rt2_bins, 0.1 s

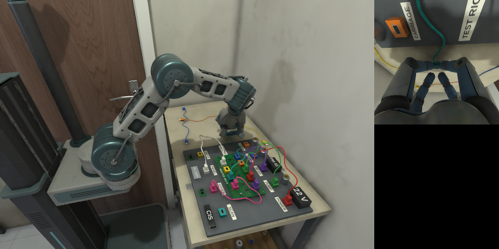R 595 70 42, 3 44 -90, -67 68 30, 20, tips 0 -21 157, 22 0 157, 0 18 156, -19 0 156. Base. Camera 295 -598 562, 14 82 -56, 98 -20 -5

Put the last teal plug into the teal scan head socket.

0 128 128 128 128 128 128 225 128 128 128 128 128 128 128 128 128 128 128 128 128 128 128
